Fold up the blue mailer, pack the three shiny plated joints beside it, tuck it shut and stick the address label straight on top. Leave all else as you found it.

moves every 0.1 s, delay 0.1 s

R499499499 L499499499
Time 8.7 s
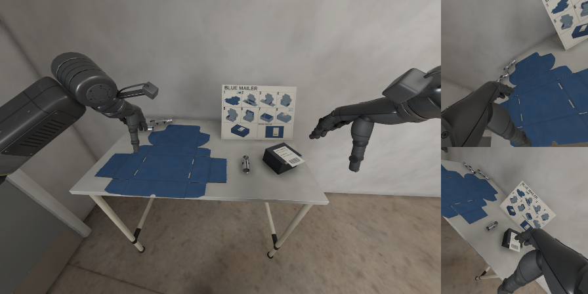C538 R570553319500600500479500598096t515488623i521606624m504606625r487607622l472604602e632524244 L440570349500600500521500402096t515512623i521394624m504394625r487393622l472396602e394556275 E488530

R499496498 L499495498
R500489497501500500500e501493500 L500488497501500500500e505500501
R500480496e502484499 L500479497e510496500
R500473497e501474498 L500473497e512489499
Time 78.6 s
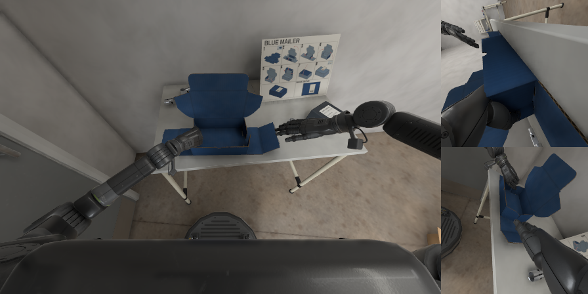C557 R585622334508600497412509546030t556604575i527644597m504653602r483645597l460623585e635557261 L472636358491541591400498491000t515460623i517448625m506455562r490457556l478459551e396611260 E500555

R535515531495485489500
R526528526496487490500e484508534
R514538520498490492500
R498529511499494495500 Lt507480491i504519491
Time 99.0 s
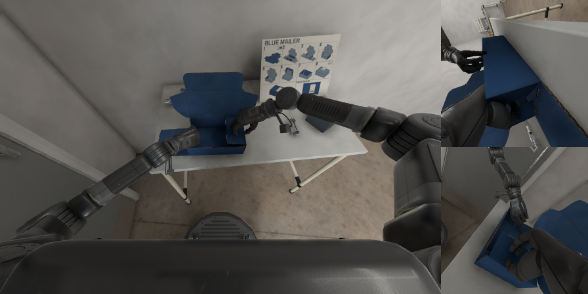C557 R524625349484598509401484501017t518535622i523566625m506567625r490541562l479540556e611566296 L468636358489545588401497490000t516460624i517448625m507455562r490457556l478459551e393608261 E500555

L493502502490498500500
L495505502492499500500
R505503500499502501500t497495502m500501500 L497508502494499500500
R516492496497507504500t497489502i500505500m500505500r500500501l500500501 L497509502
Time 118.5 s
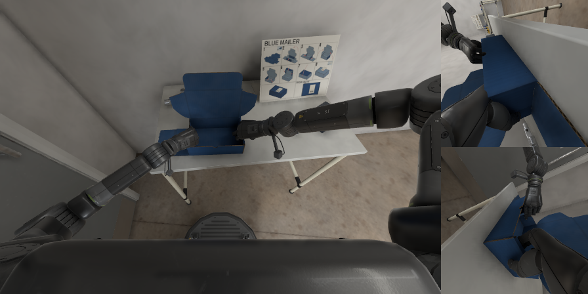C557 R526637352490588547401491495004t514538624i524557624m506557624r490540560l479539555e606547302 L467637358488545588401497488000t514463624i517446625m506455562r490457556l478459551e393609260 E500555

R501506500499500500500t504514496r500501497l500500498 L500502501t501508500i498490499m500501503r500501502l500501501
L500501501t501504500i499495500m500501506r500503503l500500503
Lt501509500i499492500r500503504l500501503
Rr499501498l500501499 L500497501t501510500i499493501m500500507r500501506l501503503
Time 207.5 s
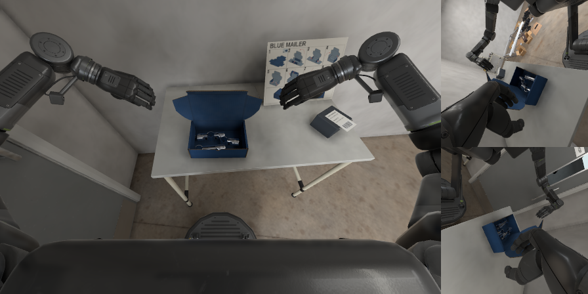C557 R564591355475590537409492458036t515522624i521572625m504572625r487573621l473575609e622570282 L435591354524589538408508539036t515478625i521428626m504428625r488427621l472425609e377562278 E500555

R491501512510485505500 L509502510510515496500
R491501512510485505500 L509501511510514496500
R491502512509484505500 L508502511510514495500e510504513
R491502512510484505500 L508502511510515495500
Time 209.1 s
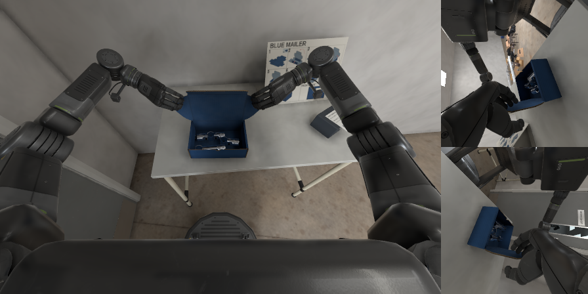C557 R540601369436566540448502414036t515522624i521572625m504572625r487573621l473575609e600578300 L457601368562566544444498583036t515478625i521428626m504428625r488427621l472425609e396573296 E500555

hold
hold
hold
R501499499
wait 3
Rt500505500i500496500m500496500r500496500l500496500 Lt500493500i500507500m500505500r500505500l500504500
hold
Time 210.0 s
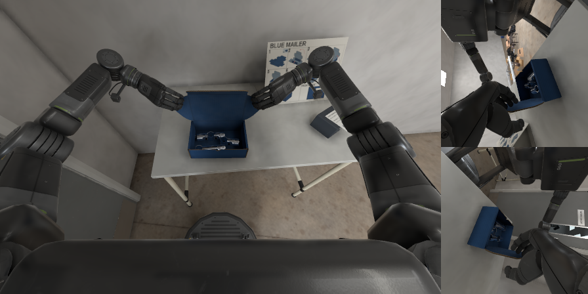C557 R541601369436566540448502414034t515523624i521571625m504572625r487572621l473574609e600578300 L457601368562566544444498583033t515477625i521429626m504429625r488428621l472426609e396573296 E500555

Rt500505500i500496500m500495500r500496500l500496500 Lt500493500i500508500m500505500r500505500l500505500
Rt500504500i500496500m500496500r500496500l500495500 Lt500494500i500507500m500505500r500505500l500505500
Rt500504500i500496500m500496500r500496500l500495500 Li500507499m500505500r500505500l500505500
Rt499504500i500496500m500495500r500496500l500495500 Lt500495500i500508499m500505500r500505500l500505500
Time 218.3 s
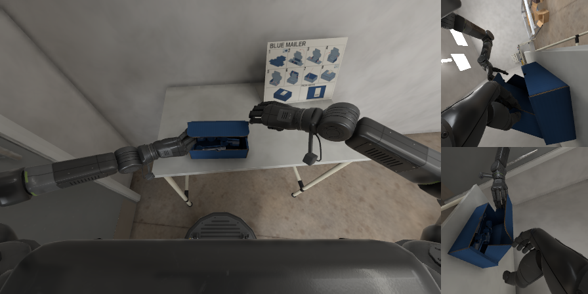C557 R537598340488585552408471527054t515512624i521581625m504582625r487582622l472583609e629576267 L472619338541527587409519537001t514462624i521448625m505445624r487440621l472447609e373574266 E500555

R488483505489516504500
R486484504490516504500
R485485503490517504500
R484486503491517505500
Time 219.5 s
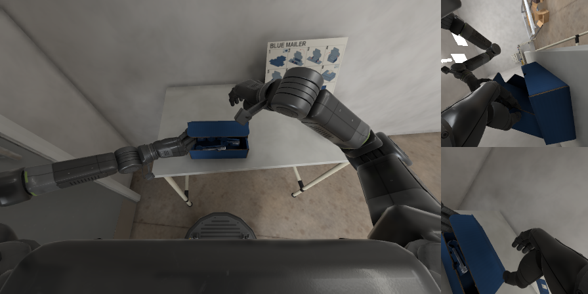C557 R515586340495597525456475586054t515512624i521581625m504582625r487582622l472583609e594585301 L472619337542527587409519537001t514462624i521448625m505445624r487440621l472447609e373574265 E500555

R469503496496518507500
R470510495496517507500
R474517495497515505500
R485518495499509503500
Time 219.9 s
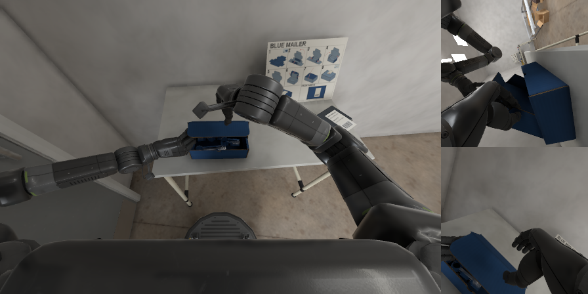C557 R500590338492597521483477596054t515512624i521581625m504582625r487582622l472583609e577589306 L472619337542527587409519537000t514462624i521448625m505445624r487440621l472447609e373574265 E500555

R496515495502504502500
R502514496 Li499507497l506503499
R502513496502500500500
R501508498
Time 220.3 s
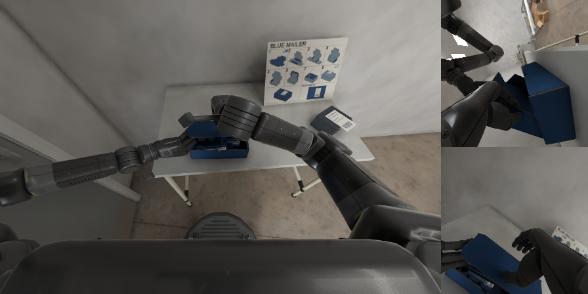C557 R499595336491597524488475596054t515512624i521581625m504582625r487582622l472583609e577593303 L472619337542527587409519537001t515462624i521448625m505445624r487440621l473447609e373574266 E500555

hold
hold
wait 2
R502501501
R502501502
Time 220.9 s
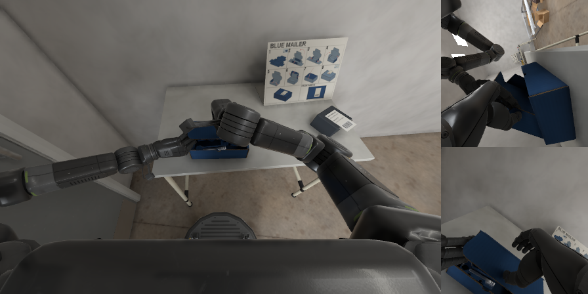C557 R499597336491597524487474596054t515513624i521581625m504582625r487582622l472583609e577593303 L472619337542527587409519538001t515462624i521448625m505445624r487440621l473447609e373574266 E500555

Rt500499500
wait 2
L500503502t502493498i500504499l502501499
L501503501498500502500t500499500i500501500m500501500l501500500
L501503500t500501500i500499500m500499500r500499500l500499500
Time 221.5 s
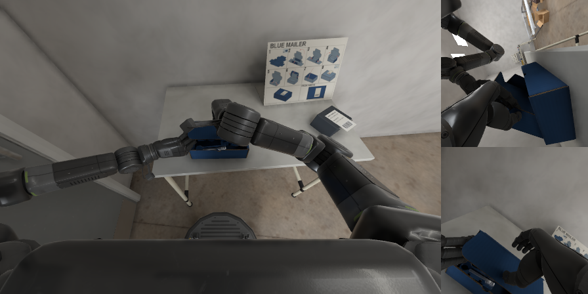C557 R499597336491597524487475596055t515512624i521581625m504582625r487582622l472583609e577593303 L472619337542527587409519537001t515463624i521448625m505445624r487440621l473447609e373574265 E500555

Lt501499500i500500499m500499500l500501500
R501500500 L501502499t501500500i500499500r500499500l501499500
Rt499501500 L500502496499500502500t501500500i500498500m500498500r500498500l501498500
L499504483499502504500t502505499i500492500m500494500r500494500l502492500
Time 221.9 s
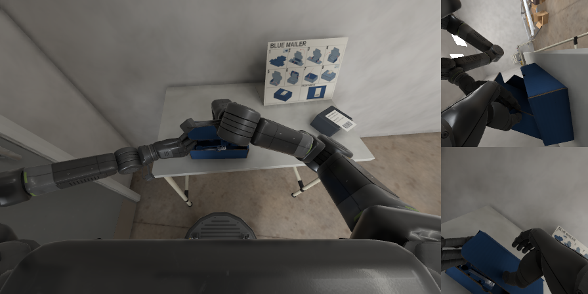C557 R499597336491597524487475596055t515511624i521581625m504582625r487582622l472583609e577593303 L472620336541529586409518537005t514465625i521447625m505444624r487439621l472446609e373573265 E500555

L494506470500504506500t502505499i500492500m500494501r500495500l501492500
L478505473500504505500t500504499i500493500r500498501l499493500
L465501487499502502500t499496500i500502500m499500501r500502501l499503500
Rt500501500 L468493505492498500500t499496501m499503501r500504500
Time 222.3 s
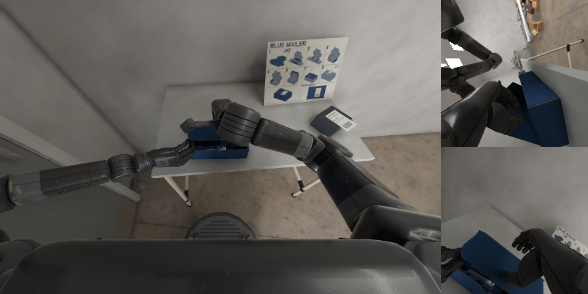C557 R499597336491597524487475596054t515512624i521581625m504582625r487582622l472583609e577593303 L466622327543532584410513541016t515469624i521438625m504438625r487434621l472438609e369566258 E500555

L483486518485496500500t500496501m500504501r500505500l500506500
L492483525481495501500t500495500i500504500m500505500r500505500l501506500
L494483526480495501500t500494500m500506500r500505500
L496485525480495500500t500495500i500504501m500505500r500505500e506471524
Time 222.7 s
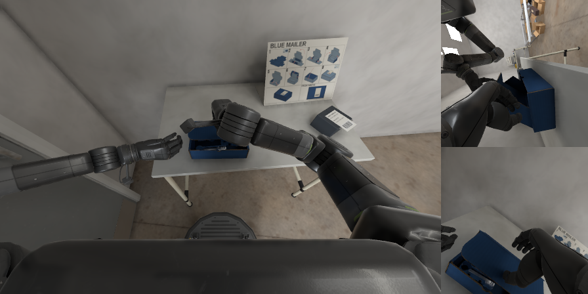C557 R499597336491597524487475596054t515513624i521581625m504582625r487582622l472583609e577594303 L458617335538552577408521532003t515462625i521445625m504444625r487441622l473447610e369557261 E500555

L497486525480495500500t500495500i500504500m500505500r500505500
L500487526480495501500t500498499i500501499m500501499r500506500
L502489525480495502500t501493498i500503499m500502499r500505500e516469531
L505491526480495502500t501488496i500506498m500503499e520471532
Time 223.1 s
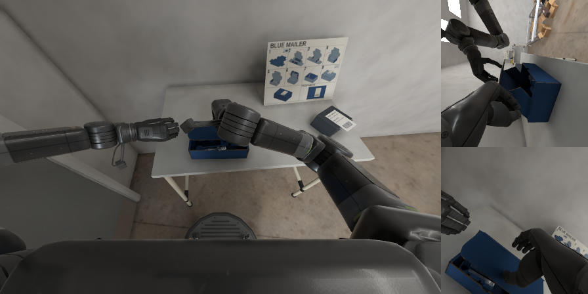C557 R499597336491597524487475596054t515513624i521581625m504582625r487582622l472583609e577593303 L457614343534569564406527520000t515458624i521447625m504448625r487447622l473448610e374544273 E500555

L507493526480495502500t501485495i499508497m500504499e523474533
L510496525480496502500t501495499i500504499m500501500e527479535
Rt500499500 L514497525480497502500t501498499i500503499e530483535
L518501525480497502500t501498499e532491535
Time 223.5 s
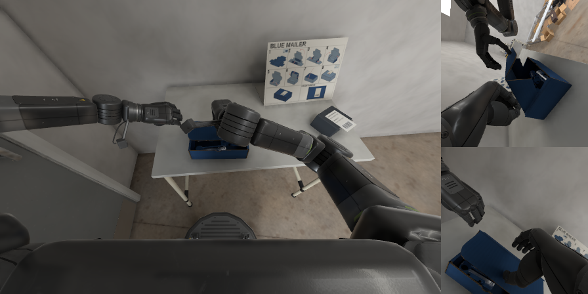C557 R499597336491597524487475596054t515513624i521581625m504582625r487582622l472583609e577594302 L459613353528585544404528507000t515456624i521446626m504449625r487449622l473448610e385535287 E500555

L521503525481497502500e535499536
L526506525481497502500e538505536
Re501499500 L532509525481497502500e542513536
L537512523481497502500e545522535
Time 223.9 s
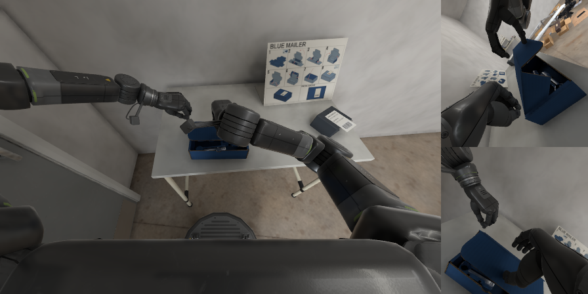C557 R499598336491597524487475596054t515512624i521581625m504582625r487582622l472583609e577594302 L468615363524595519403526496000t515457624i521447626m504449625r487449622l473448610e400537302 E500555

L540515522482498501500e547530531
L539519519485498501500e549531527
L539523516488498501500
L536528510492499501500
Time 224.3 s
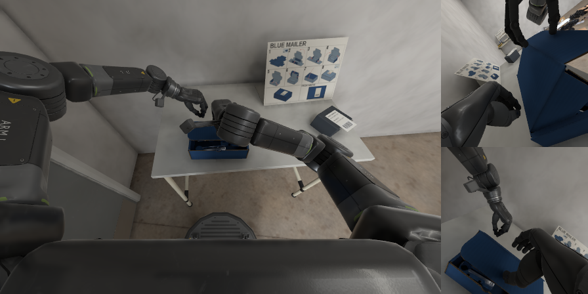C557 R499597336491597524487475596054t515512624i521581625m504582625r487582622l472583609e577593302 L484623371522597495403521488000t515457624i521447626m504449625r487449622l473448610e421549313 E500555

L532528506495499500500
L520519502
hold
Rt499500500 Lt500497499
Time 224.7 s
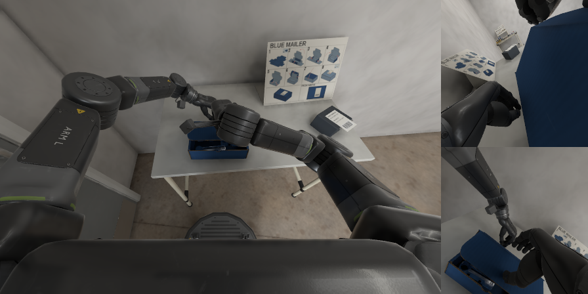C557 R499597336491597524487475596054t515512624i521581625m504582625r487582622l472583609e577593302 L495632373522597489403520485000t515457624i521447626m504449625r487449622l473448610e431557315 E500555

Li500502499
R500501499
R500511497501500501500 L500499496
R500521494503500501500 L499499494
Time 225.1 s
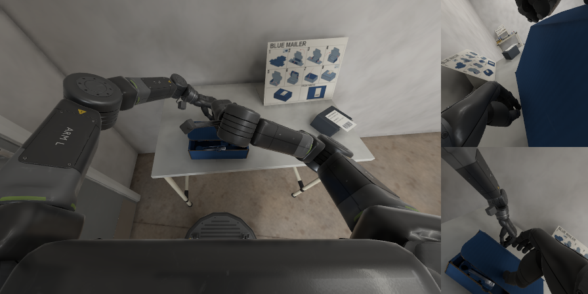C557 R499599336491596525487474596054t514513624i521581625m504582625r487582622l472583609e577594302 L495632373522597489403520485000t515456624i522446625m504449625r487449622l473448610e431557315 E500555

R501524497506500501500 L499499494i499503499
R501520503508500501500
R501517509509500501500t501500500 Lt501496499
R500515513508500501500
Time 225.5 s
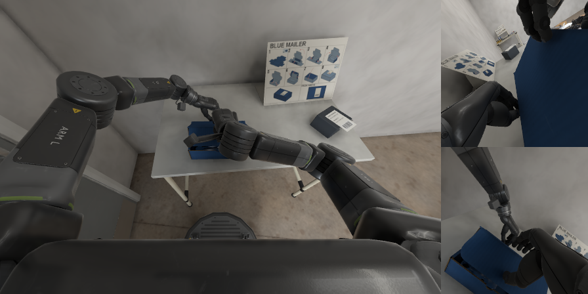C557 R499606336490594532487467593056t515511624i521581625m504582625r487582622l472583609e582599297 L494632372522597489403520485000t515456624i521446625m504449625r487449622l473448610e429556316 E500555

R500513513506500501500
R501513510504500501500t500503500
R501515503504501501500t500504500 Lt500497499
R500519497505501501500e506508490
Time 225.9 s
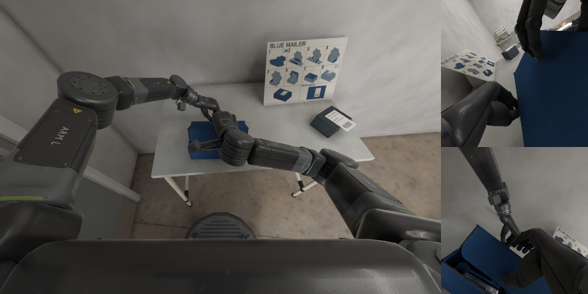C557 R499612341488591539488460591057t515510624i521581625m504582625r487582622l472583609e584601294 L494632372522597489403520485000t515456624i521446626m504449625r487449622l473448610e429556316 E500555

R500521492506500501500t500505500
R501519492506500501500
R501513494
Rr500499500l500499500
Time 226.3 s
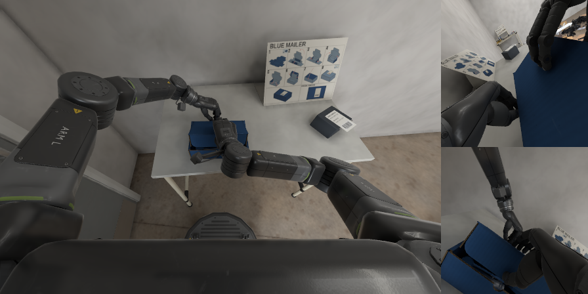C557 R499619338487588545489453588058t515510624i521583625m504583625r487582622l472583609e586605290 L494632372522597489403520485000t515456624i521446626m504449625r487449622l473448610e429556316 E500555

Rt500509500i500496500m500497500r500495500l501495500
Ri500495500
R501501501r500499500
R504503503496500499500r500499500
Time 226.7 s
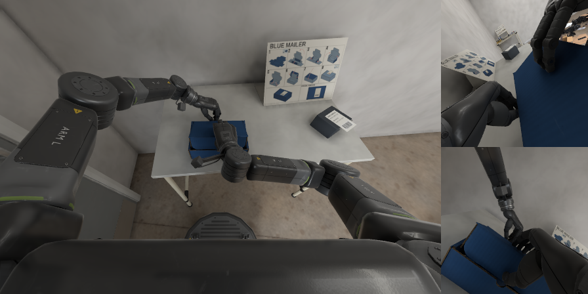C557 R499620338487588546489453587056t515511625i521582625m504582625r487580622l473579609e586605289 L494632372522597489403520485000t515456624i521446625m504449625r487449622l473448610e429556315 E500555

R507504504491500498500
R507504502487500498500
R505503498485500497500
R503503495484500497500i499498500r500499500e496493510
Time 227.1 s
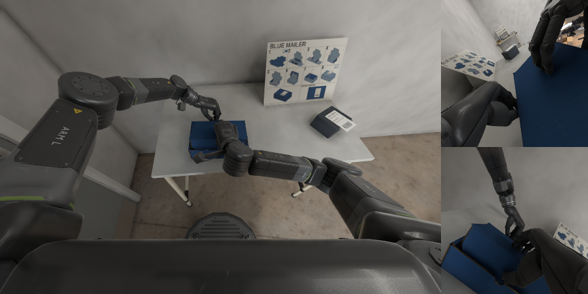C557 R501621338488593535487464592055t516512625i522581625m504583625r487579622l473579609e586603291 L494632372522597489403520485000t515456624i521446626m504449625r487449622l473448610e430556316 E500555

R502502494484500497500t498507499m500496500
R502502494485499498500t500506499r500499500
R501503495487499498500t500505499i500496500r500499500l500499500
R500504496488499498500t500501500i500499500r500503500l500505500
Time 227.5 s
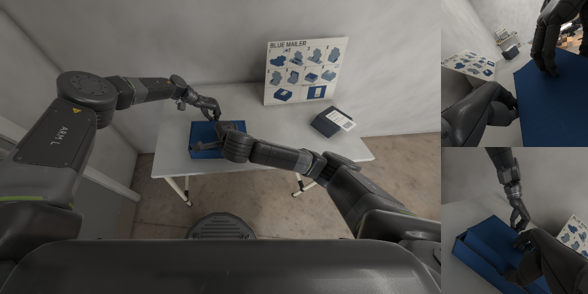C557 R501622335492599513485486598048t515519624i521579625m504585625r487578622l473578609e584601294 L494632372522597489403520485000t515456624i521446626m504449625r487449622l473448610e429556315 E500555

R500505497488500498500t500498500
R500506497488500498500t500497501m500497500
R500508497488500498500t500494500i500503500
R500507498491499499500t500495500
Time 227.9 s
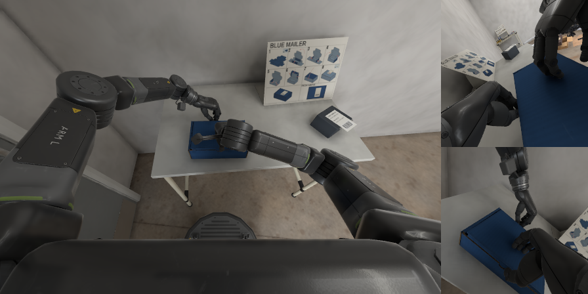C557 R501624334495600499485500599049t515516624i521579625m504583625r487581622l473583609e582600295 L494632372522597489403520485000t515456624i521446626m504449625r487449622l473448610e429556315 E500555

R500506499495499499500m500498500
hold
hold
hold
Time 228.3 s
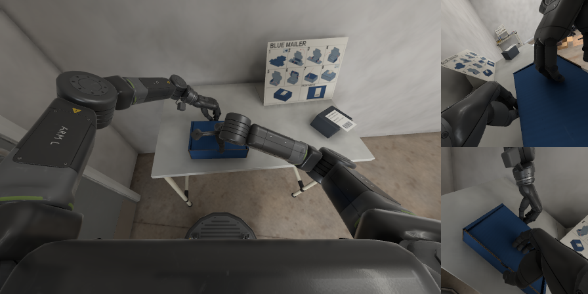C557 R501626334496600493484506599054t515512624i521581625m504581624r487581622l473583609e581600296 L494632372522597489403520485000t515456624i521446626m504449625r487449622l473448610e429556315 E500555

R508488498501500501500 L492484500500500502500t500499499i500501500m500499500r500498500l499498500
R518473498504500501500m500499502 L483469500500500503500t500508500i501494500m500492500r500492501l500494500
R530468500509500502500m500500501e531486496 L476463494501500506500t500517500i500485501m500485501r500484501l499488500e476468494
R538476499512500502500 L473471484501501510500t500518501i500485500m500486500r500488500l500485500e472469490
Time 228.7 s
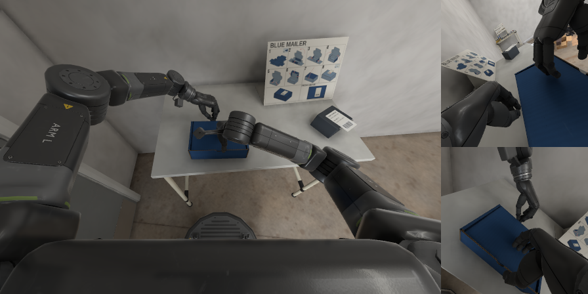C557 R506619333495600498484502599054t515512624i521581625m504581626r487581622l473583609e588597295 L490624372519598489403517485002t514460624i521443626m504444625r487444622l473443610e423547314 E500555

R543483499514500502500m500501499 L472479477501502513500m500490500r500491499e472472488
R545486499515500502500 L472485473501502514500i500497499r500495499l500493500e474471486
R545488500515500503500 L473491471501503515500e478475487
R542490500514500502500 L475493472501503514500e480481487
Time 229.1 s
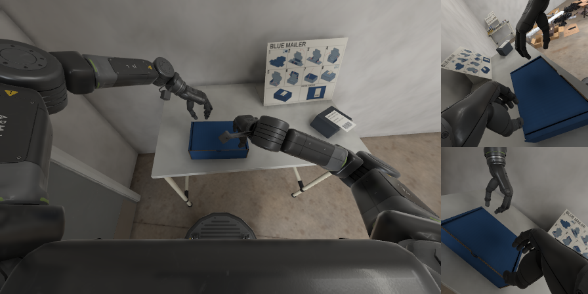C557 R526612335491598520484479596054t515512624i521581625m504582625r487581622l473583609e608593284 L476617361498600491401497488030t514476625i521431625m504431625r487431621l472429610e412536309 E500555

R527492500509500501500 L484494482501502509500
R509497499
hold
R499500501500500500500
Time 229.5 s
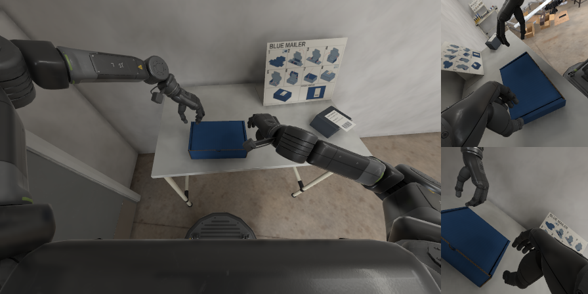C557 R533610335490596528484471594054t515512624i521581625m504582625r487581622l473583609e615591277 L471616357490599492401489490030t514476625i521431625m504431625r487430621l472429610e409533307 E500555

hold
L500499498
hold
hold
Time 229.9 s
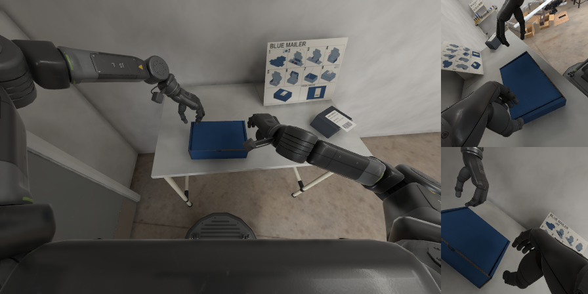C557 R533610335490596528484471594054t515512624i521581625m504582625r487581622l473583609e615591277 L472616357490599492401489490031t514476625i521431625m504431625r487430621l472429610e409533306 E500555

R499499498
hold
R499499498
hold
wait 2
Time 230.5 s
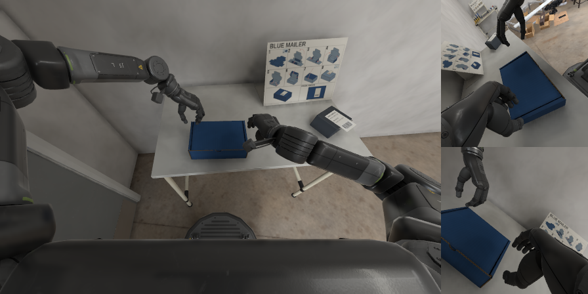C557 R532610335490596528484471594055t515512624i521582625m504582625r487581622l473583609e615591277 L472616357490599492401489490031t514476625i521431625m504431625r487430621l472429610e409533306 E500555

Ri500501501
Rt500496501i499506501m500491497r500497499
Rt500489501i497510501m500475485r501478490l501488499
Rt500482500i495518499m501466466r502464472l505464487
Rt501485500i496518498m502476460r502466457l506457465
Rt500489499m501488471r502483461l504474455
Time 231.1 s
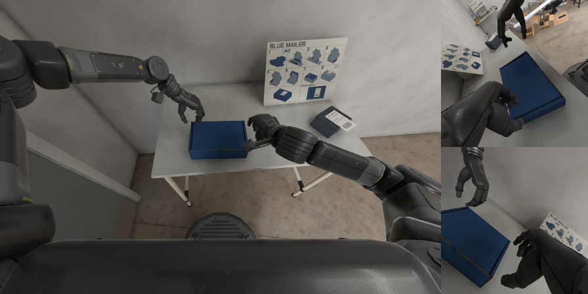C557 R532611335490596528484471594061t515497625i517598626m505549598r488549601l476555602e615591277 L472616357490599492401489490031t514476625i521431625m504431625r487430621l472429610e409533306 E500555

Rt500493498m501497485l501493467
Rm501499493
Rr500500498
Rr500500498l500500498
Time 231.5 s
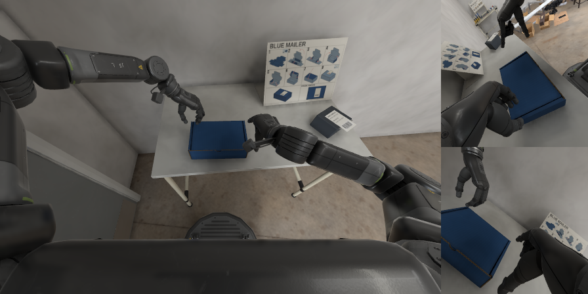C557 R532610335490596528484471594071t515488623i516604624m507544575r490540570l478539561e615591277 L472616357490599492401489490031t514476625i521431625m504431625r487430621l472429610e409533306 E500555

Rr500500498
Rr500500498
Rr500500498
hold
Rr500501499l501500500
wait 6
Re497507498
R499498499e492519493
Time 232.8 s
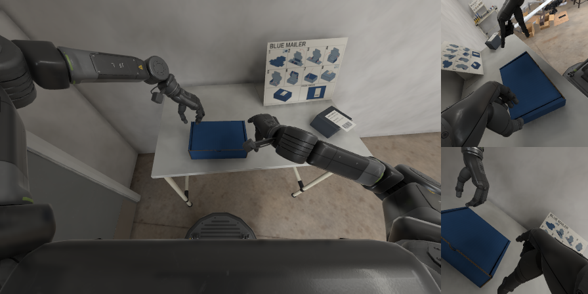C557 R532610335490596528484471594071t515488623i516604624m507544574r490540567l479539559e615592277 L472616357490599492401489490031t514476625i521431625m504431625r487430621l472429610e409533306 E500555

Re486529488
Re483532486
Re479534484
Re476533484
